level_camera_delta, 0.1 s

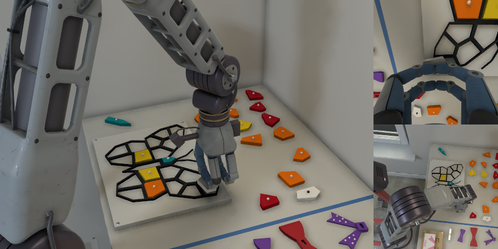R 30 622 782, 0 100 -1, -33 1 94, 0, tips 18 -9 130, 18 7 130, -18 6 130, -18 -6 130. Base. Camera 1468, -3 52 85, 100 5 0

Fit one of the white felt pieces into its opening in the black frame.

R501510518501517500500t500503498i500495497m500495497r500505497
